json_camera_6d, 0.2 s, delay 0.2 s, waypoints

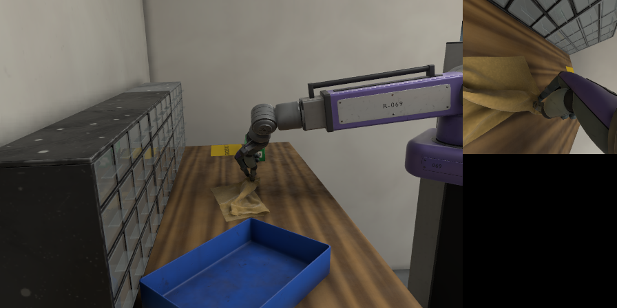R 65 72 1115, 30 86 41, -64 -14 76, 0, tips 17 48 122, 16 62 122, 6 38 79, -8 29 64, -17 31 56. Camera 423, -3 -96 -28
{"arm": {"position": [0.065, 0.072, 1.115], "rotation": [-0.707, 0.495, -0.505, -0.638, -0.139, 0.757], "gripper": 0.000, "thumb": [0.017, 0.048, 0.122], "index": [0.016, 0.062, 0.122], "middle": [0.006, 0.038, 0.079], "ring": [-0.008, 0.029, 0.064], "little": [-0.017, 0.031, 0.056]}}

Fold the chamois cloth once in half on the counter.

{"arm": {"position": [0.056, 0.043, 1.109], "rotation": [-0.615, 0.446, -0.650, -0.741, -0.046, 0.670], "gripper": 0.000, "thumb": [0.018, 0.069, 0.111], "index": [0.019, 0.043, 0.117], "middle": [0.007, 0.037, 0.077], "ring": [-0.008, 0.029, 0.063], "little": [-0.016, 0.031, 0.057]}}
